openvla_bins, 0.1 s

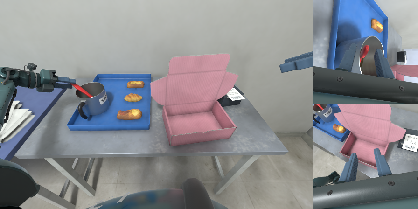R 330 -99 338, -51 9 85, 75 -44 49, 34. L -417 -101 661, 61 -2 79, 71 -44 -55, 38. Base. Camera 530, 0 -74 -68

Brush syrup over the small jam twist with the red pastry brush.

128 128 128 128 128 128 79 129 128 130 128 128 128 88 128 128 128
